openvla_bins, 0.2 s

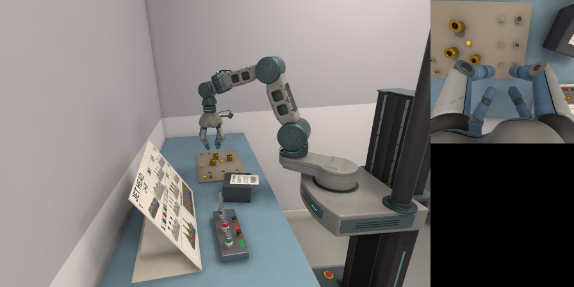R -14 4 1143, 6 94 35, -62 31 -72, 42, tips 0 -31 157, 31 0 158, 0 30 157, -30 0 157. Base. Camera 568, -6 -93 -35

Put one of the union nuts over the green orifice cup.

126 125 165 128 128 128 67 128 128 128 128 128 128 128 128 128 128 128 128 128 128 128
